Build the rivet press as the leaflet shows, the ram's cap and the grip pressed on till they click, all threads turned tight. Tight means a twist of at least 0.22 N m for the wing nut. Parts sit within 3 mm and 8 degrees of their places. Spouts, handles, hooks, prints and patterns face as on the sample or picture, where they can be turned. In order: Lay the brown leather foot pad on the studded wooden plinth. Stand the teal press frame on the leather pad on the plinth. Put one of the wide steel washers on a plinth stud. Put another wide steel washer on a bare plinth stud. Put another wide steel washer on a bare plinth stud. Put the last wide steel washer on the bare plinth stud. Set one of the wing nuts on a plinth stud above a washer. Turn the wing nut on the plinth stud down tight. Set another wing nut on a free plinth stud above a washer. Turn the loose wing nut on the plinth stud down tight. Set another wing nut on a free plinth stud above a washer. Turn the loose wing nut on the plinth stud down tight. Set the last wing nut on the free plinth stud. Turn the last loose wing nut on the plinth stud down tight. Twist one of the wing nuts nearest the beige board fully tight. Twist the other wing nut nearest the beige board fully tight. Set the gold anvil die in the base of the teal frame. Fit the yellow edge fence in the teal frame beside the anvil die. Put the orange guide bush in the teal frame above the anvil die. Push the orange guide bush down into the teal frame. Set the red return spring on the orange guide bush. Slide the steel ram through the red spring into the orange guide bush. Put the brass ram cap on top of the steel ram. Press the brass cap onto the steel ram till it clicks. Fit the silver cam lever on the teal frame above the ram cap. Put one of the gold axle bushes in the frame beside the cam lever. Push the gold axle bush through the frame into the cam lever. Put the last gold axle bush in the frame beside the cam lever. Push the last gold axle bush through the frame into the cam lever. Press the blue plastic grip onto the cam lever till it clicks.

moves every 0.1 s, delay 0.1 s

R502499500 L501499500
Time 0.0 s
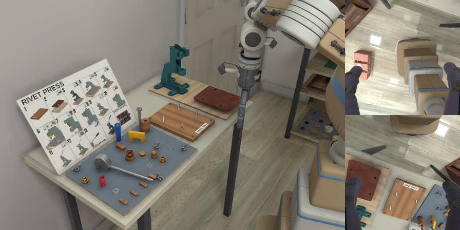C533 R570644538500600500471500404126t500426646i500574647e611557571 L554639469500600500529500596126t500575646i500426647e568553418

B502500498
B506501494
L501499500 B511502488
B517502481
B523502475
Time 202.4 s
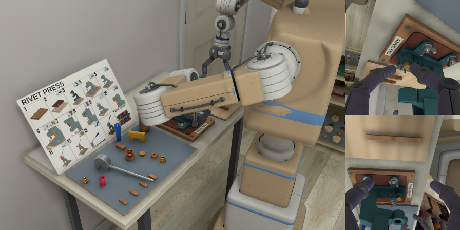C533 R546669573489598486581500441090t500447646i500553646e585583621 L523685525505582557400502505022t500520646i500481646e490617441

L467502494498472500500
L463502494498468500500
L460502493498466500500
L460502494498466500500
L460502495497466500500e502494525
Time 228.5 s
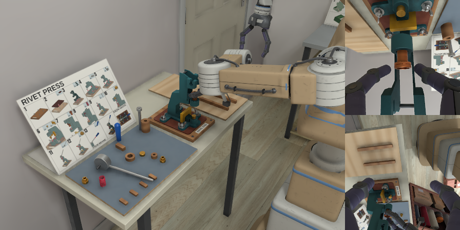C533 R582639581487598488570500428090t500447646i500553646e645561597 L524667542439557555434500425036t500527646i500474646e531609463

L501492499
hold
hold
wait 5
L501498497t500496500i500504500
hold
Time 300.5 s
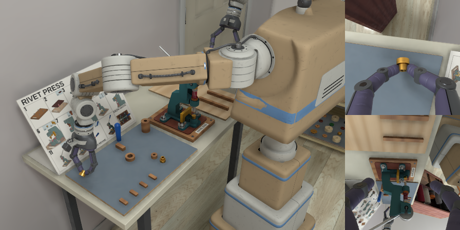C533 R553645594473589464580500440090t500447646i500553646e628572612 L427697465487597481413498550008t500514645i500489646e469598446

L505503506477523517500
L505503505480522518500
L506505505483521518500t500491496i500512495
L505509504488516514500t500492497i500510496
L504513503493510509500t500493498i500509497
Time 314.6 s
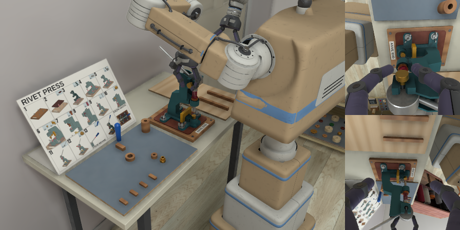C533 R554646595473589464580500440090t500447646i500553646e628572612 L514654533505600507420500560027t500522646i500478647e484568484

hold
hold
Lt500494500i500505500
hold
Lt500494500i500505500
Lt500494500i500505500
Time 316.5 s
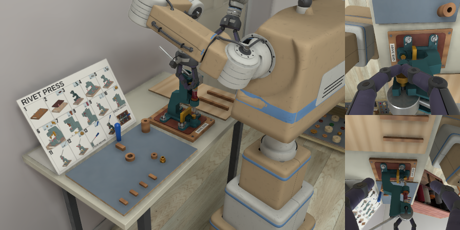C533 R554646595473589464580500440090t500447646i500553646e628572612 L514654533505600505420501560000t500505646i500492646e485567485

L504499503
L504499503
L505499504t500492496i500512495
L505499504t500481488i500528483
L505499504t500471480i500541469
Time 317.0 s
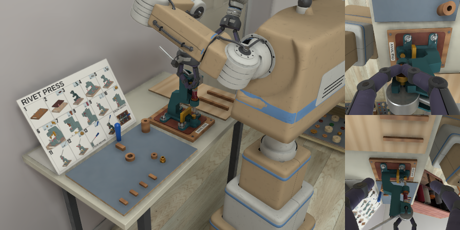C533 R554646594473589464580500440090t500447646i500553646e628572612 L515654534504600505419500559000t500505646i500493646e486567487

Lt500471479i500541467
L504498502t500471480i500541468
hold
hold
L500498496
L496498492
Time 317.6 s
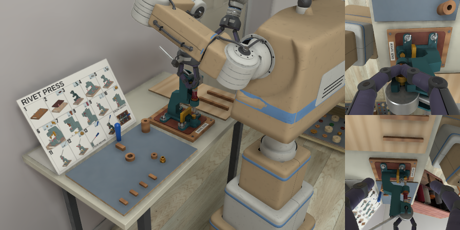C533 R553646594473589464580500440090t500447646i500553646e628572612 L515655535503600505419500559000t500503645i500493645e487567488

L496499492
hold
hold
hold
L496493492
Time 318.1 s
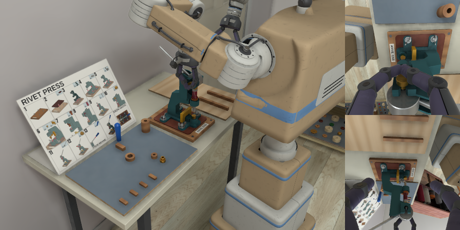C533 R554646595473589464580500440090t500447646i500553646e628572612 L514654533504600505419500559000t500503645i500493645e485567485

L492486487
L492471487t500474483i500538472e500477481
L495460490t500480487i500531480e507468482
L498459495t500486492i500523487e509471486
L500468498t500493495i500514493
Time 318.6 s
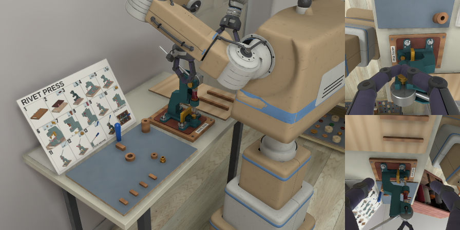C533 R554646595473589464580500440090t500447646i500553646e628572612 L511644528504600506419499559000t500503645i500493646e485559478

L501482499t500500498i500504498
Lt500501499i500500499
L500499499
hold
Lt500503501i500498502 B500500499
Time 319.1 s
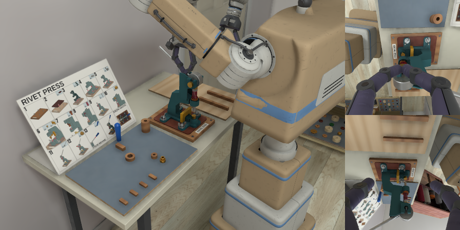C533 R554646595473589464580500440090t500447646i500553646e628572612 L511636528504600505419500559000t500506644i500492645e487553476

B500500491
B501500475
Li500502500 B501499458
Lt500499501i500503500 B501499445
Li500504500 B501499436
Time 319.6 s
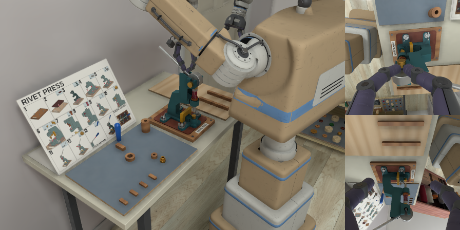C533 R560646597471589466576500435090t500447646i500553646e636572610 L513636534504600505424500565002t500509645i500490647e486554483

Lt500497498i500509496 B502499433
Lt500484490i500526484 B502499433
Lt500473482i500539470 B501499442
Lt500479487i500531478 B501499454
Lt500486492i500522486 B501499470
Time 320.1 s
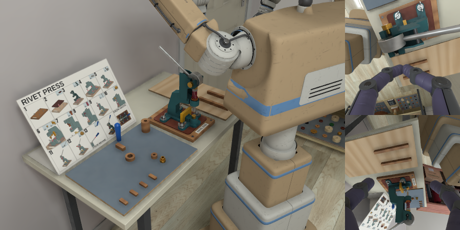C533 R586646604463589473559500419090t500447646i500553646e662572599 L526636553505600504441500580000t500506644i500496645e487553510

Lt500493496i500513493
Lt500500499i500504498
Lt500502500i500499500
hold
hold
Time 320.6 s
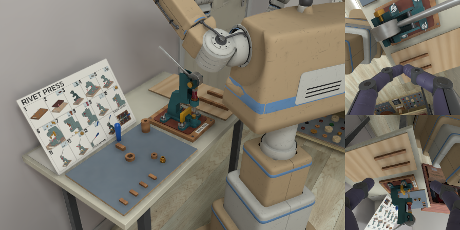C533 R592646604462589475555500416090t500447646i500553646e668572595 L529636557505600504445500583000t500509644i500495645e488554516

Lt500494497i500510495
Lt500482490i500526483
Lt500473482i500537469
Lt500480487i500529478
Lt500487492i500521486
Lt500494496i500512493
Lt500501500i500503499
Lt500505501i500496502
hold
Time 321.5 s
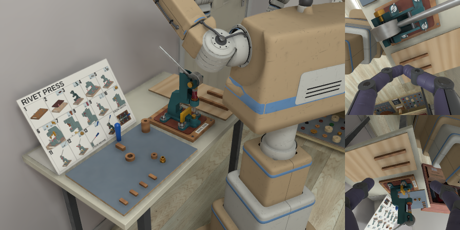C533 R592646604462589475555500416090t500447646i500553646e668572595 L529636557505600504445500583000t500508643i500496644e488554516

hold
Lt500488494i500517490
Lt500476487i500533476
Lt500473483i500536470
Lt500481489i500528480
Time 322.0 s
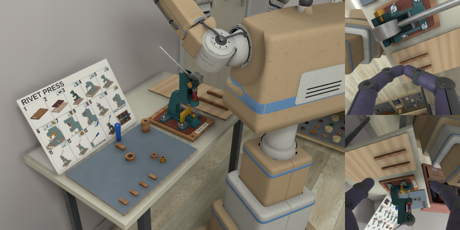C533 R592646604462589475555500416090t500447646i500553646e668572595 L529636557505600504445500583000t500508642i500497643e488554516

Lt500488493i500520487
Lt500494497i500511494
Lt500501500i500502499
Lt500505502i500496502
Li500496502
Lt500503501
Lt500488494i500517490
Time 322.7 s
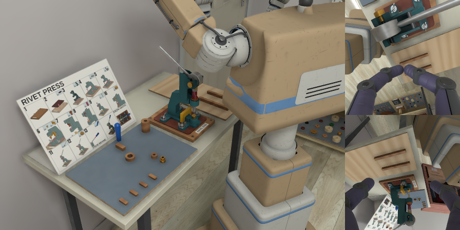C533 R592646604462589475555500416090t500447646i500553646e668572595 L529636557505600504445500583001t500511643i500494645e488554516

Lt500476486i500533476
Lt500473483i500536471
Lt500480488i500528479
Lt500487493i500521487
Lt500494496i500513493
Lt500500499i500503499
Lt500506502i500495503
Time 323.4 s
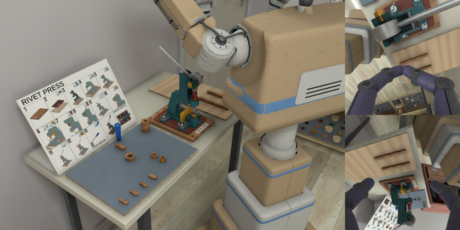C533 R592646604462589475555500416090t500447646i500553646e668572595 L529636557505600504445500583000t500507641i500497643e488554516

hold
Lt500503502
Lt500491497i500512494
Lt500478489i500529480
Lt500471482i500538469
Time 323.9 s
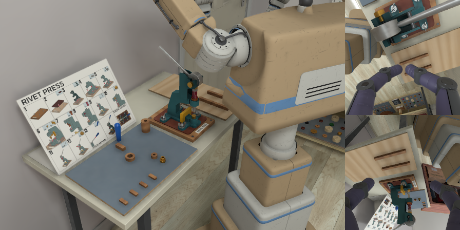C533 R592646604462589475555500416090t500447646i500553646e668572595 L529636557505600504445500583000t500511643i500494645e488554516

Lt500478487i500530477
Lt500485492i500522486
Lt500492495i500514492
Lt500499499i500505498
Lt500505502i500496503
hold
Lt500503501
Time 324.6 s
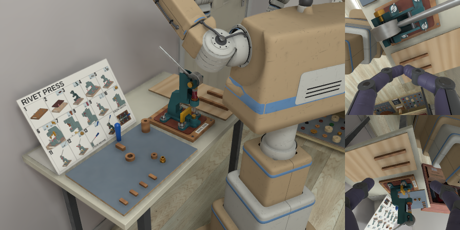C533 R592646604462589475555500416090t500447646i500553646e668572595 L529636557505600504445500583000t500509643i500496644e488554516

Lt500492496i500512493
Lt500479489i500529480
Lt500472483i500537469
Lt500479487i500530477
Lt500486492i500522485
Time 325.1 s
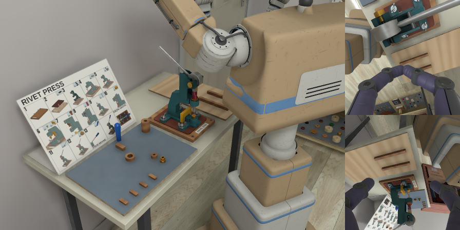C533 R592646604462589475555500416090t500447646i500553646e668572595 L529636557505600504445500583000t500507642i500497643e488554516

Lt500493496i500514492
Lt500499499i500505498
Lt500506502i500496503
L499499497500499501500i500495502
L493500490499493502500t500508502i500490503e501495496
L487501481497486504500t500512502i500484502e500491492
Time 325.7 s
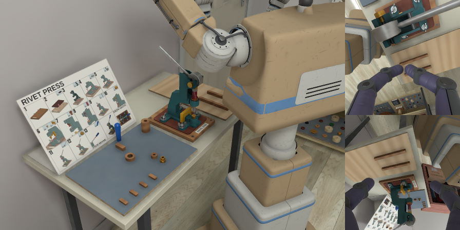C533 R592646604462589475555500416090t500447646i500553646e668572595 L528636556504600504443500582003t500512643i500493646e488553516

L480503471495478507500t500514502i500482502e500489489
L475506465492472508500t500509501e499491490
L474510463490470508500i500494500e495498494
L475514463489469508500t500500501e495502497
L478521463488469507500t500499500i500501499e494506500
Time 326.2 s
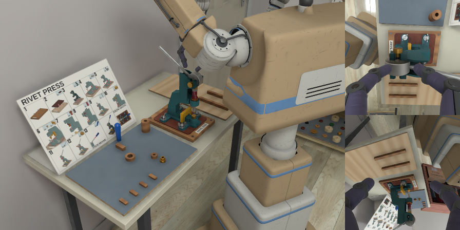C533 R592645604462589475555500416090t500447646i500553646e668572595 L517640540493599490413499550034t500526645i500475648e487549510

L480525464488469505500t500498500e489514502
L482530464487468503500i500501500e483524504
L483533466487469502500i500501500
L484536465486469500500t500499500
L484536466487470499500
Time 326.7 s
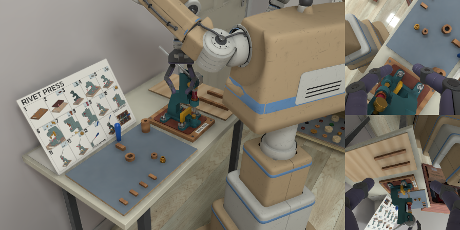C533 R592646604462589475555500416090t500447646i500553646e668572595 L507655521500593464400498494031t500524646i500476647e479558510

L484536466488470498500
L484536466488469496500t500499500i500502499
L484537466488469494500e471545468
L484536468489470493500i500501500e476546465
L483537469490469491500e480543463
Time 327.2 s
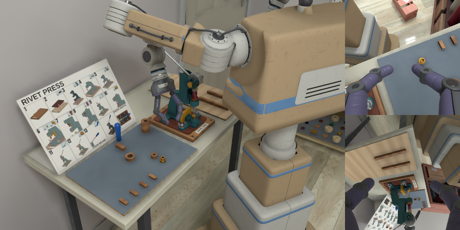C533 R592646604462589475555500416090t500447646i500553646e668572595 L499675503532582452419498441028t500523646i500478646e464579499

L482535472492470490500e489537466
L482534474494471489500e493538469
L484530477495474490500e498535478
L489526484497482493500e502528491
L495520492499490497500e503521499
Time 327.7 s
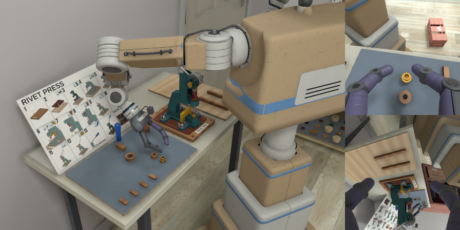C533 R592645604462589475555500416090t500447646i500553646e668572595 L491693490569565468459499409028t500523646i500478647e458601481

L500510498
hold
L501499500
hold
L501500499
L501506500
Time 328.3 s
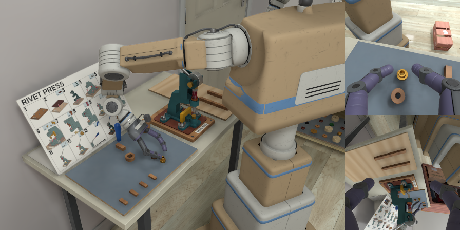C533 R592646604462589475555500416090t500447646i500553646e668572595 L490697489571564472463500407028t500523646i500478647e459606480

L501513500
L501513500500500499500
L502509500
L501504499
hold
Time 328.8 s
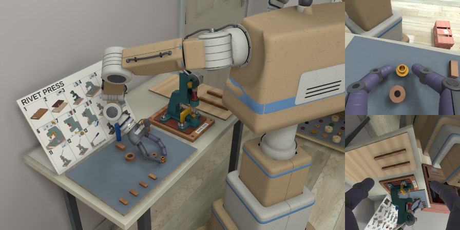C533 R592646604462589475555500416090t500447646i500553646e668572595 L490703489572564472463500407028t500523646i500478647e460610484

hold
L502498500
hold
Lt500496501i500505500
hold
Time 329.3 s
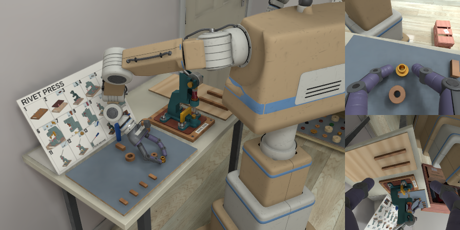C533 R592646604462589475555500416090t500447646i500553646e668572595 L490703489572564472463500407028t500523646i500478647e460611484

Lt500496500i500506500
Lt500494500i500506500
Lt500494500i500506500
Lt500495500i500506500
Lt500497500i500506500
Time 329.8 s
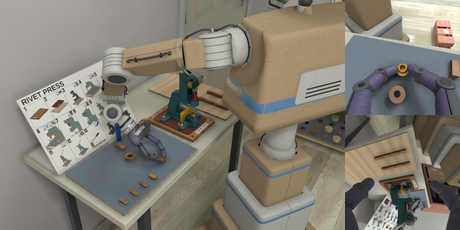C533 R592646604462589475555500416090t500447646i500553646e668572595 L490703489572564472463500407012t500515647i500486647e460611484

Lt500496498i500506497
Lt500492496i500512494
Lt500488494i500517491
Lt500490496i500513494
Lt500494498i500508497
Lt500496499i500506498
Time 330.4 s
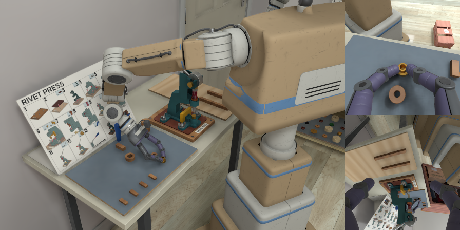C533 R592646604462589475555500416090t500447646i500553646e668572595 L490703489572564472463500407008t500513645i500488646e460611484

hold
Lt500495498i500506498
hold
hold
L502498500
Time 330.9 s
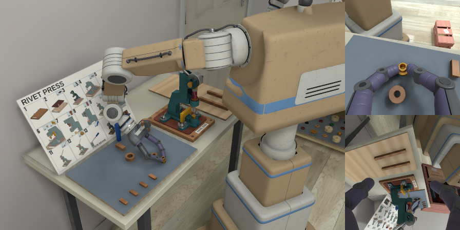C533 R592646604462589475555500416090t500447646i500553646e668572595 L490703489572564472463500407009t500513646i500488646e460611484

hold
L502498500
hold
hold
L501497500501500501500
L501490501501501502500
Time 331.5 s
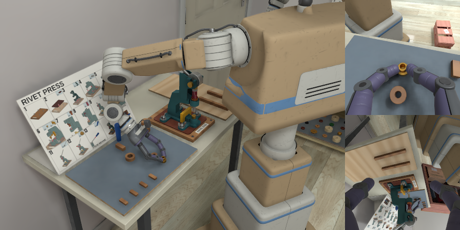C533 R592646604462589475555500416090t500447646i500553646e668572595 L490703489572564472463500407009t500513646i500488646e460611484

L501483502502503505500
L501481507504506513500
L500483513508510520500
L499485518512513525500
L498486522515515527500i500507497
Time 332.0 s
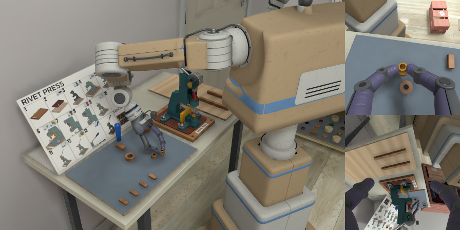C533 R592645604462589475555500416090t500447646i500553646e668572595 L489696494552581472453499412009t500513646i500488646e458602476

L498490524517515526500t500494497i500509496
L498493525519515524500t500493497i500510496
L498496525521515523500t500492497i500512495e500495504
L499497525523515522500t500491496i500513494
L500499523524515521500t500490496i500515493
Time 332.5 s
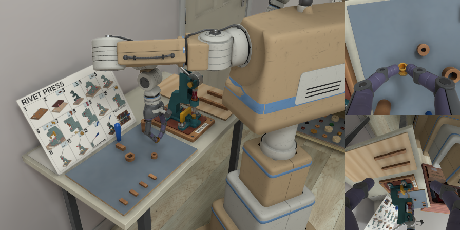C533 R592646604462589475555500416090t500447646i500553646e668572595 L486694507504600496431500428008t500513645i500488646e457596473

L501501520523514519500
L502502515519511514500
L502503509514508510500
L502504507512507508500
L504504507511507506500
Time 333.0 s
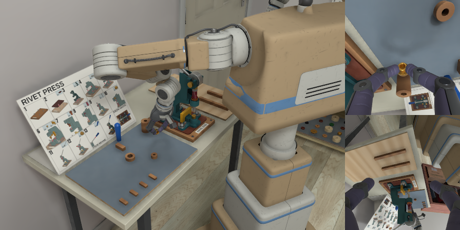C533 R592646604462589475555500416090t500447646i500553646e668572595 L486695517481593530418501443008t500512645i500488646e457601470

L504503506511506506500
L502502505510505506500
L499501504509505506500e507518477
L497501503509504505500e508522485
L497502503509504505500
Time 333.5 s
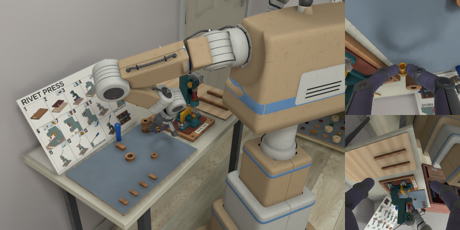C533 R592646604462589475555500416090t500447646i500553646e668572595 L487697521475584547412502452007t500512645i500488646e460608457

L497503503509504506500
L499504503509505506500e510525499
L500508503509504506500
L500514504509504505500
L500516503507503504500t500491497i500514494
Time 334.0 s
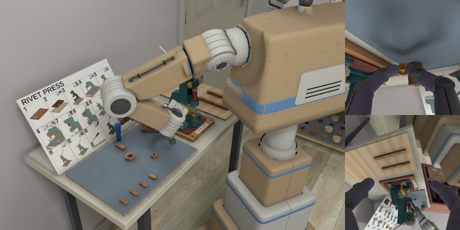C533 R592646604462589475555500416090t500447646i500553646e668572595 L487700523473574561409501458007t500512645i500488646e464620455

L501513500t500494498i500511496
L501508499t500496499i500508497
Lt500497499i500507498
hold
Lt500495498i500508497
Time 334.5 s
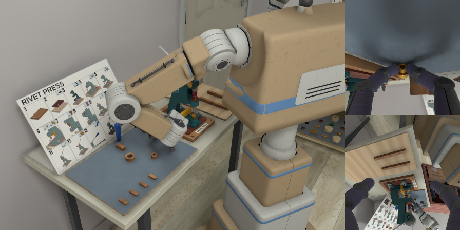C533 R592645604462589475555500416090t500447646i500553646e668572595 L487705524472571565408500460009t500513646i500488646e466626456

hold
Lt500497499i500504499
Lt500501500i500499500
Lt500503500i500497500
Lt500505500i500495500
Lt500510500i500490500
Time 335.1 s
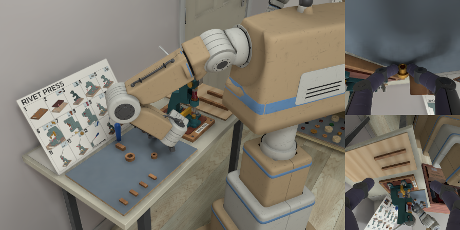C533 R592646604462589475555500416090t500447646i500553646e667572595 L487705524472571565408500460013t500515646i500486647e466625456

Lt500510500
Lt500508500i500494500
hold
Lt500499500
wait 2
Lt500499500
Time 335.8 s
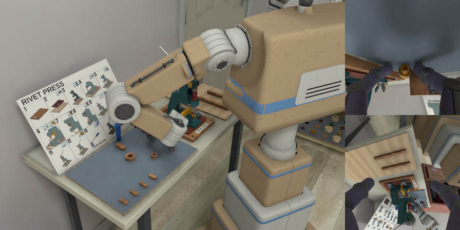C533 R592646604462589475555500416090t500447646i500553646e668572595 L486705524472571565408500460031t500524646i500477647e466626457

Lt500502500i500498500
L501498501496500498500
L501496503491500496500
L501495504488501495500
L501495503487501494500
L501495502487500494500
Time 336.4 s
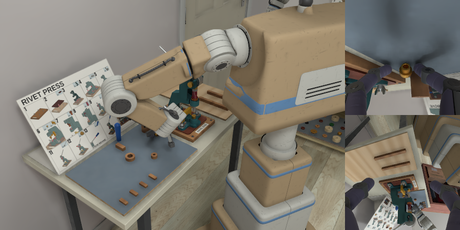C533 R592646604462589475555500416090t500447646i500553646e668572595 L487704525476578557408500460034t500526646i500475647e463619457

L500495501487500495500
L499495502486500494500e493485528
L497495502483500493500e495488540
L495495502481500493500
L496495502481499494500
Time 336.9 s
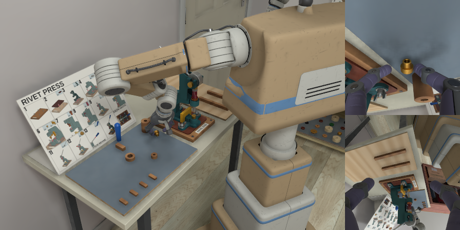C533 R592646604462589475555500416090t500447646i500553646e668572595 L487703527485592537408501461035t500526646i500475647e459609467

L498495502484499495500
L500496502490500496500
L501498500495500498500
hold
hold
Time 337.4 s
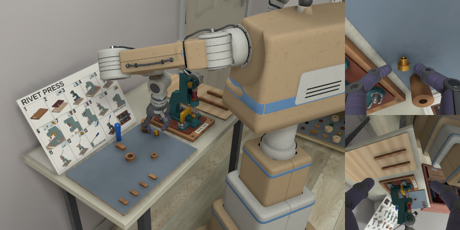C533 R592646604462589475555500416090t500447646i500553646e668572595 L485701527493598516408500460035t500526646i500475647e459607480

L499500501497501499500
L498502503494502497500
L499504503495501498500
L500506501
L501504498
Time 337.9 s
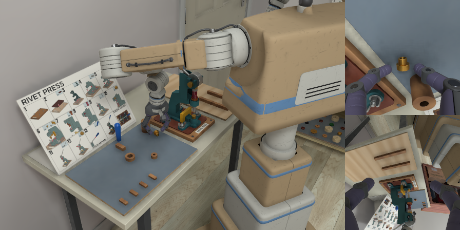C533 R592646604462589475555500416090t500447646i500553646e668572595 L484703528496599510408500461035t500526646i500475647e459607483

hold
L501499499
hold
Lt500495500i500505500
hold
Lt500495500i500505500
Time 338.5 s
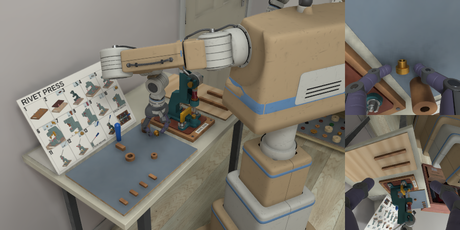C533 R592646604462589475555500416090t500447646i500553646e668572595 L484704528496599510408500461033t500525646i500476647e460608483

Lt500495500i500506500
Lt500495500i500505500
Lt500495500i500505500
Lt500499500i500502500
Lt500496498i500508497
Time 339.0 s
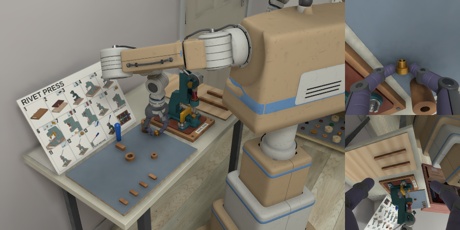C533 R592646604462589475555500416090t500447646i500553646e668572595 L484704528496599510408500461019t500518646i500482647e460608483

Lt500491496i500515494
Lt500488495i500519492
Li500517493
Li500517493
hold
Lt500488496
hold
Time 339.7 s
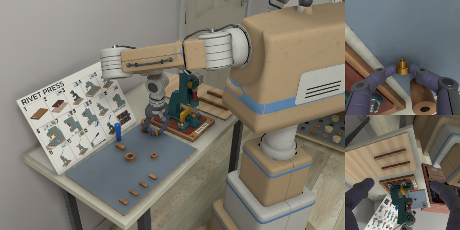C533 R592646604462589475555500416090t500447646i500553646e668572595 L484704528496599510408500461016t500517646i500484646e460608483

L501496500500501500500
L502487500
L504475501499502499500
L508462504499507499500
L512452506498511500500e499473514
